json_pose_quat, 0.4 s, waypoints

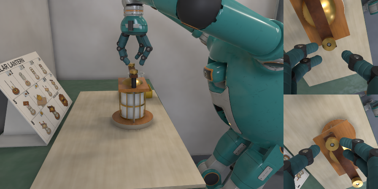R 485 -78 275, 0 0 -100, -88 47 0, 35, tips 0 -27 145, 12 23 146, -12 28 147. L 486 72 276, 0 0 -100, -91 41 0, 35, tips 0 27 145, 12 -28 147, -12 -22 146. Base. Camera 549 830 403, -11 -94 -31, -99 11 1
{"right": {"position": [0.485, -0.078, 0.275], "rotation": [0.002, 0.516, -0.857, 0.000], "gripper": 0.035, "thumb": [0.000, -0.027, 0.145], "index": [0.012, 0.023, 0.146], "middle": [-0.012, 0.028, 0.147]}, "left": {"position": [0.486, 0.072, 0.276], "rotation": [0.002, 0.543, -0.840, 0.001], "gripper": 0.035, "thumb": [0.000, 0.027, 0.145], "index": [0.012, -0.028, 0.147], "middle": [-0.012, -0.022, 0.146]}, "base": [0.000, 0.000, 0.000]}

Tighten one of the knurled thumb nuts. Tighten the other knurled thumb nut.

{"right": {"position": [0.453, -0.142, 0.310], "rotation": [0.003, 0.516, -0.857, 0.000], "gripper": 0.060, "thumb": [0.000, -0.039, 0.145], "index": [0.012, 0.039, 0.146], "middle": [-0.012, 0.038, 0.147]}, "left": {"position": [0.452, 0.136, 0.310], "rotation": [0.001, 0.544, -0.839, 0.000], "gripper": 0.060, "thumb": [0.000, 0.039, 0.145], "index": [0.012, -0.038, 0.147], "middle": [-0.012, -0.038, 0.146]}}
